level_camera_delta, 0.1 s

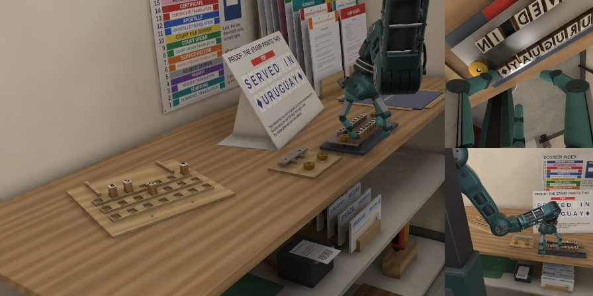R 357 461 1343, 20 98 -2, 98 -20 -9, 84, tips 0 -51 153, 44 25 152, -44 25 152. Base. Camera 519, -3 34 94, 100 8 0

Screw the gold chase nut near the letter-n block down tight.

R488501489500500500501t500500500i500500500m499500500
